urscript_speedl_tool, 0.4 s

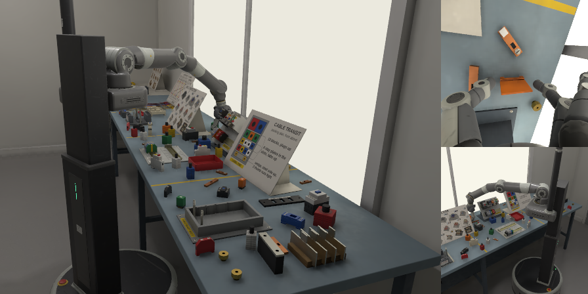R 54 571 2222, 21 97 10, 88 -23 42, 78, tips 0 -52 176, 30 125 157, 0 50 178, -30 122 159. Base. Camera 608, 1 29 96, 100 -3 0

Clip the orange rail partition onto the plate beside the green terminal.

speedl(in_tool([0.000, 0.000, 0.000, 0.00, 0.00, 0.00]), a=5)
rq_move(160)
set_thumb([0.000, 0.031, 0.000])
set_index([0.000, 0.000, 0.000])
set_middle([0.000, -0.031, 0.000])
set_ring([0.000, -0.002, 0.002])
set_base([0.000, 0.000, 0.000])
